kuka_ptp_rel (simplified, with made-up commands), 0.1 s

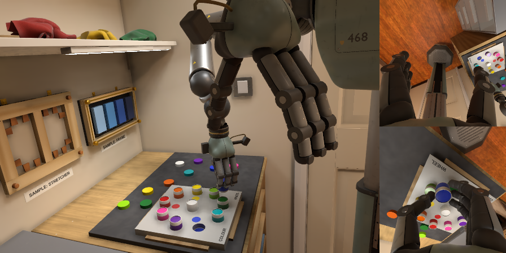R joints 5 94 -50 137 -52 -28 56, 223 -382 968, 0 1 -100, 35 94 1, 30, tips 0 -24 145, 23 20 146, 0 24 147, -23 20 146. L joints 125 6 -110 96 -71 33 -90, 486 -24 1264, 0 0 -100, 0 -100 0, 126, tips 0 76 145, 23 -74 147, 0 -74 147, -23 -74 147. Torso joints 920. Base. Camera 724 175 1357, -56 -79 -27, -80 60 -9

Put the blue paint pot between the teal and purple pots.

R: PTP_REL {A1 3.35, A2 -5.40, A3 2.59, A4 -2.27, A5 -8.00, A6 0.85, A7 2.23}
R: GRIP(15.3)
